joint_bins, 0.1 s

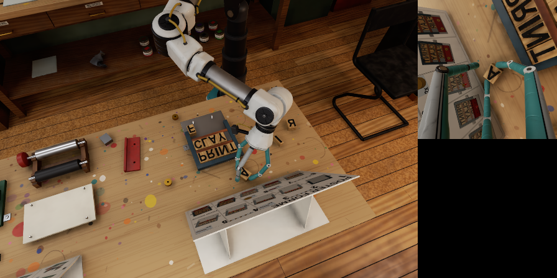R joints 32 79 -40 80 -124 82 97, 428 -693 28, -5 -42 -91, 10 90 -42, 48, tips 0 -29 200, 27 15 200, -27 15 200. Torso joints 430. Base. Camera 559 -1060 839, -32 44 -84, 83 55 -3

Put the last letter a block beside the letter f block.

128 128 128 129 128 129 128 68 128 128 128 128 128 128 128 128 128 128 128 128 128
